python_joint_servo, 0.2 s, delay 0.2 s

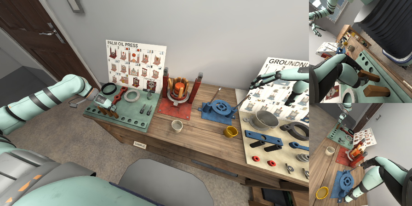R joints 56 81 -25 111 132 -87 9, 466 -253 294, -1 0 -100, 50 87 0, 81, tips 13 -10 103, 18 89 104, 3 90 105. L joints -2 79 1 113 135 -81 -55, 348 355 98, 9 -2 -100, 1 100 -2, 7, tips 13 -25 103, 13 -53 105, 5 -36 61. Torso joints 216. Base. Head 18 46. Camera 149 25 569, 54 21 -81, 30 -95 -5
right.servo_j([0.986, 1.416, -0.435, 1.938, 2.300, -1.520, 0.158])
right.gripper.move(0.081)
right.move_thumb(0.013, -0.010, 0.103)
right.move_index(0.018, 0.089, 0.104)
right.move_middle(0.003, 0.090, 0.105)
left.servo_j([-0.041, 1.370, 0.020, 1.980, 2.351, -1.422, -0.960])
left.gripper.move(0.007)
left.move_thumb(0.013, -0.025, 0.103)
left.move_index(0.013, -0.053, 0.105)
left.move_middle(0.005, -0.036, 0.061)
torso.move(0.216)
base.move(0.000, 0.000, 0.000)
head.move(0.313, 0.802)

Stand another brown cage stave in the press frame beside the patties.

left.servo_j([-0.042, 1.372, 0.021, 1.981, 2.350, -1.421, -0.959])
left.gripper.move(0.006)
left.move_thumb(0.013, -0.026, 0.105)
left.move_index(0.013, -0.050, 0.106)
left.move_middle(0.005, -0.036, 0.063)
head.move(0.311, 0.802)
